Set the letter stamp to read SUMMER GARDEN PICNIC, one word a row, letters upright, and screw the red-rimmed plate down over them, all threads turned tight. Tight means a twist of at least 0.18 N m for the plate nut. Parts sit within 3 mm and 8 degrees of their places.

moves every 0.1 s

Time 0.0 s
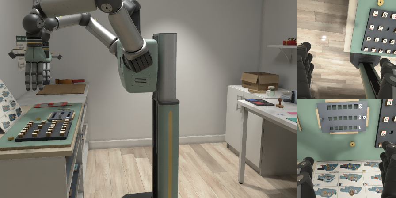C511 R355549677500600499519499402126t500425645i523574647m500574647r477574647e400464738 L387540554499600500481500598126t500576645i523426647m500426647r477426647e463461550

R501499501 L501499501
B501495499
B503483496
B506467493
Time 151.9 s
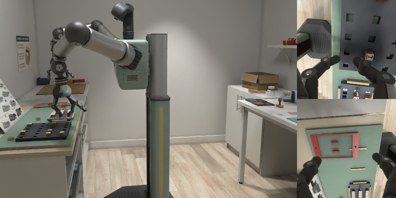C511 R342562778500600500599500515100t500441645i523601630m500558647r477602629e409475808 L393588624506600501401507484024t500522645i523397629m500480646r477402633e427492569

L511499446e541510470
L510500447499500501500r500498498e541511474
L510500449e538513479
L510501449e536515482
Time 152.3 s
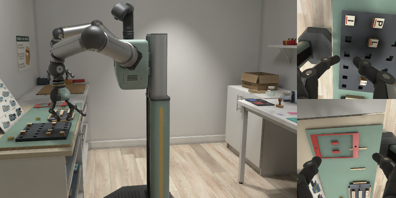C511 R342562778500600500599500515100t500441645i523601630m500558647r477602629e409475808 L397589601506600501401506484024t500522645i523397629m500480646r477403634e446497557

L509505455r500498498e530515486
L508511463e524514489
L505517475r500497497e512511494
L503520487499500501500e503509498
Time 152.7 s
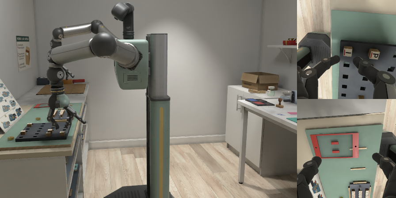C511 R342562778500600500599500515100t500441645i523601630m500558647r477602629e409475808 L400595586505600501401505484024t500522645i523397629m500480646r477405636e456503552

L502519495r500495496
L501515500
L501507501500500500500
Lr500496496
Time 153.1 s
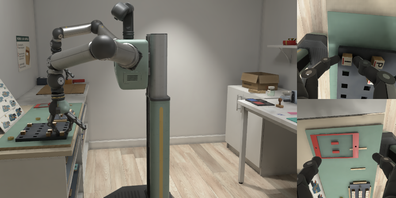C511 R342562778500600500599500515100t500441645i523601630m500558647r477602629e409475808 L400600586505600501401505484024t500522645i523397629m500480646r477401632e456506552

Lr500496497
hold
hold
hold
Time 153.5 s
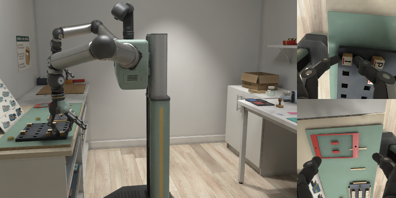C511 R342562778500600500599500515100t500441645i523601630m500558647r477602629e409475808 L400600586505600501401505484024t500522645i523397629m500480646r477398630e456506552

L500499501
hold
L500499501
hold
hold
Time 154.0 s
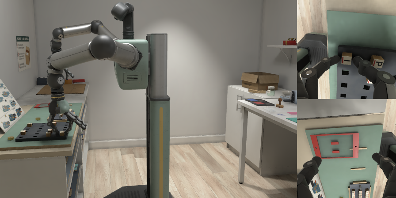C511 R342562778500600500599500515100t500441645i523601630m500558647r477602629e409475808 L399600586505600501401505484024t500522645i523397629m500480646r477397629e456505552

hold
L501500500t500497500m500502500
Lt500496500m500504500
L501500500
L501499500t500496500m500504500
L502492500t500496500m500504500
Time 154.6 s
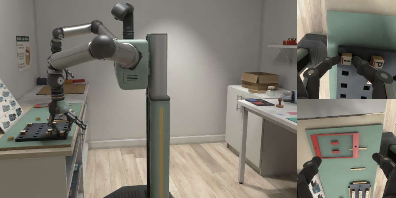C511 R342562778500600500599500515100t500441645i523601630m500558647r477602629e409475808 L399600586505600501401505484017t500518645i523397629m500483646r477397629e456506552

L501483501t500501500m500501500
L500474506t500495498i500501501m500509497r500502502
L498469514t500489495i500505504m500518492r500506505
L495474529t500485493i500506505m500523489e481481509
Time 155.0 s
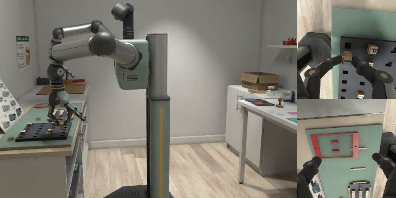C511 R342562778500600500599500515100t500441645i523601630m500558647r477602629e409475808 L399589590505600501401505484014t500517644i523400632m500485646r477401632e456503552

L493484543t500485494i500506505m500521490r500506505e469479514
L492492550i500506505r500506505e462481518
L492497551i500506505r500506505e460483521
L492499551i500507505m500521490r500507505e459485524
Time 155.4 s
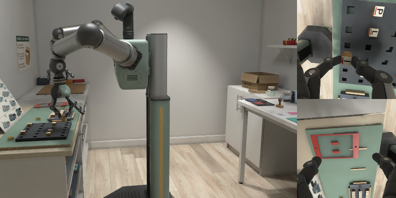C511 R342562778500600500599500515100t500441645i523601630m500558647r477602629e409475808 L395586612505600500401505484013t500516644i523407637m500485646r477407637e441494560

L492500551e459488527
L491500552e459490530
L491500552i500503502r500503502e460492533
L491499551e462494535
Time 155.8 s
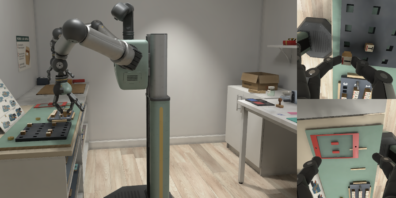C511 R342562778500600500599500515100t500441645i523601630m500558647r477602629e409475808 L391586635505600500401505484013t500516644i523412640m500485646r477412640e424489573

L491499551e463496538
L492500551e466497540
L492500551
L492500550500500501500
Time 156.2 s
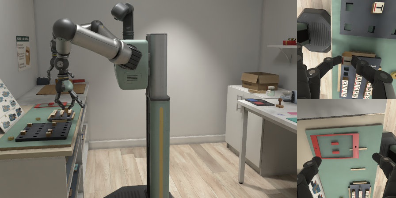C511 R342562778500600500599500515100t500441645i523601630m500558647r477602629e409475808 L387586657505600500401505484013t500516644i523413641m500485646r477413641e409487590

L492500549
L493502543
L494506535
L497512526e487507526
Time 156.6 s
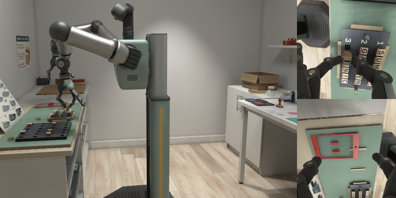C511 R342562778500600500599500515100t500441645i523601630m500558647r477602629e409475808 L384588675505600500401505484013t500516644i523413641m500485646r477413641e400489608

L498516517
L499516508
L501513502
L501507499
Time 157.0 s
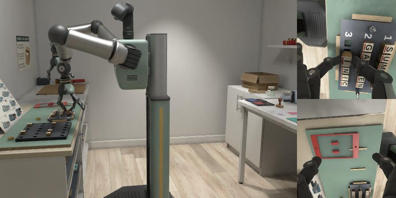C511 R342562778500600500599500515100t500441645i523601630m500558647r477602629e409475808 L383595679505600500401505484013t500516644i523413641m500485646r477413641e396492613

hold
hold
hold
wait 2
L502499498
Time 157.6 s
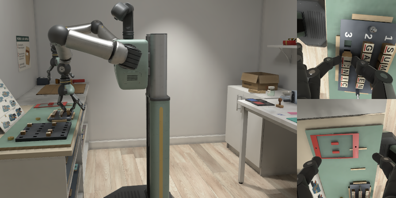C511 R342562778500600500599500515100t500441645i523601630m500558647r477602629e409475808 L383595679505600500401505484013t500516644i523413641m500485646r477413641e396493613

hold
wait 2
L501500499
L500501500501500499500
L500502500501500498500
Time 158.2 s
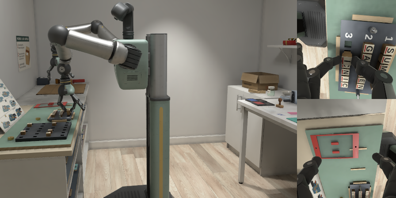C511 R342562778500600500599500515100t500441645i523601630m500558647r477602629e409475808 L383595678505600501401505484013t500516644i523413641m500485646r477413641e396493613

L501502499
L501502499
L501503499
L501503500
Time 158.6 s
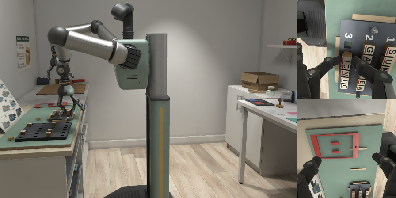C511 R342562778500600500599500515100t500441645i523601630m500558647r477602629e409475808 L383597678507600501402507484013t500516644i523413641m500485646r477413641e396494613

L501504500
L502504499
L502505499
L501504499
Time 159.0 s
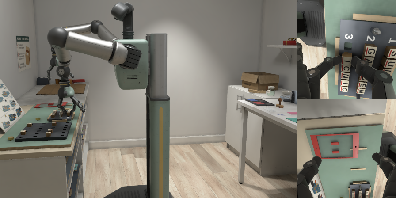C511 R342562778500600500599500515100t500441645i523601630m500558647r477602629e409475808 L383599678507600501402507484013t500516644i523413641m500485646r477413641e395495613

L501503499
L501501500
L501500500
hold
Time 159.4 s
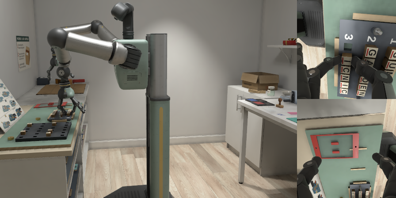C511 R342562778500600500599500515100t500441645i523601630m500558647r477602629e409475808 L383600678507600501402507484013t500516644i523413641m500485646r477413641e395496613

hold
Lt500493498m500511496
L501499499t500499500m500501500
Lt500501500m500499500
L501499499
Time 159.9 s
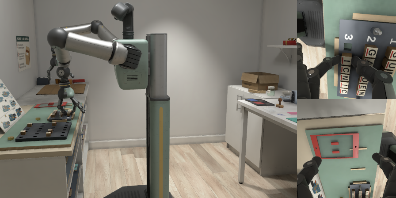C511 R342562778500600500599500515100t500441645i523601630m500558647r477602629e409475808 L383599678507600501402507484017t500518644i523413641m500483646r477413641e395496613

L501498499t500501499m500500499
L501496499t500501500m500500499
L501490499t500502500m500499500
L501483497t500502500
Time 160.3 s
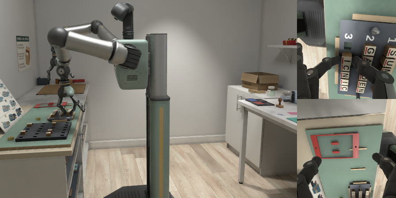C511 R342562778500600500599500515100t500441645i523601630m500558647r477602629e409475808 L383597678507600501401507484019t500519644i523413641m500483646r477413641e396495613

L502478488m500499500
L502477475i500495497m500498500r500495496
L502484461t500501500i500492494r500492494e517488469
L502492451t500501501i500489492m500498501r500491494e521492462
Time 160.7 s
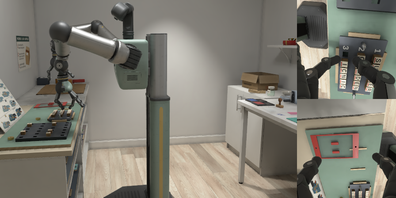C511 R342562778500600500599500515100t500441645i523601630m500558647r477602629e409475808 L384589666506600501401507484022t500520644i523408638m500481646r477409638e401489603

L502497447t500502501i500489492r500489491e523497460
L502499446i500492493r500491493
L503499448i500495496
L503499448i500496496
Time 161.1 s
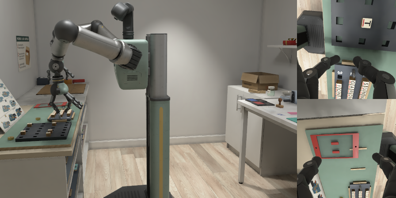C511 R342562778500600500599500515100t500441645i523601630m500558647r477602629e409475808 L384589643506600501401507484024t500522645i523401632m500480647r477398630e412489585

L503499447499500501500i500497497r500499499
L502499447i500496496e530502470
L502499448e530503473
L502499447i500496496r500498498e530505475
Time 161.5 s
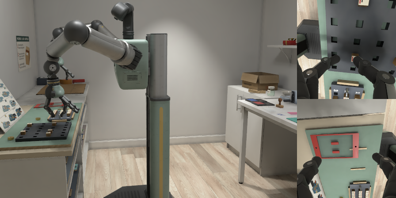C511 R342562778500600500599500515100t500441645i523601630m500558647r477602629e409475808 L384588620505600501401505484025t500522645i523401632m500480647r477399631e426491570

L502500448e529506478
L502500448e527507481
L502500449e526507483
L502501452
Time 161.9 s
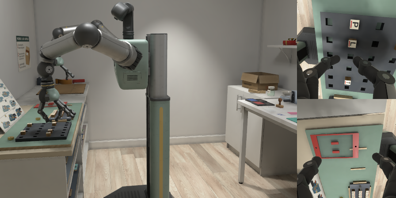C511 R342562778500600500599500515100t500441645i523601630m500558647r477602629e409475808 L385589597505600501401505484025t500522645i523401633m500480647r477399631e439494561

L502506457i500496496
L501511465
L501517478
L501520488
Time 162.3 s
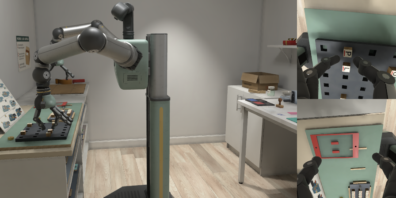C511 R342562778500600500599500515100t500441645i523601630m500558647r477602629e409475808 L385595584505600501401505484025t500522645i523402633m500480647r477399631e445498557

L501518496i500496496
L501514499500500501500
L501507501
hold
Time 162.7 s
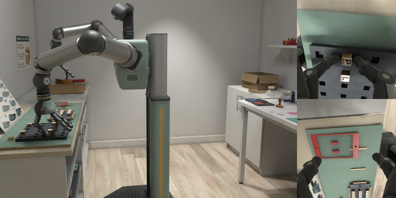C511 R342562778500600500599500515100t500441645i523601630m500558647r477602629e409475808 L385600583505600501401505484025t500522645i523402633m500480647r477399631e444501557

Li500496496
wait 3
L501500501i500496496
hold
L501499501
hold
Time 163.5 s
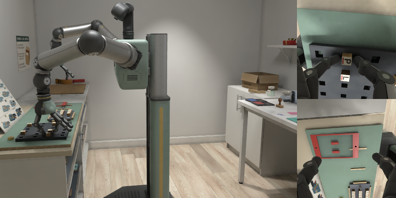C511 R342562778500600500599500515100t500441645i523601630m500558647r477602629e409475808 L385600584505600501401505484025t500522645i523403634m500480647r477399631e444501557

Li500496496
hold
Lt500496500i500495495m500504500r500498498
L501500500t500495500m500505500
Lt500495500m500505500
Lt500495500m500505500r500498498
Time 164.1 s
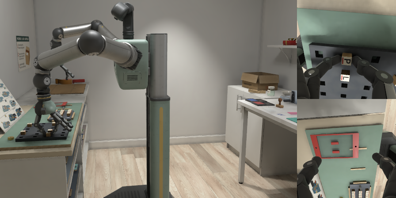C511 R342562778500600500599500515100t500441645i523601630m500558647r477602629e409475808 L385600584505600501401505484018t500518645i523402633m500483647r477399631e444501557

Lt500499499m500502499
Lt500494498i500497497m500511496r500499499
Lt500488495i500499500m500519491r500502502
Lt500484493i500503502m500524489r500505504
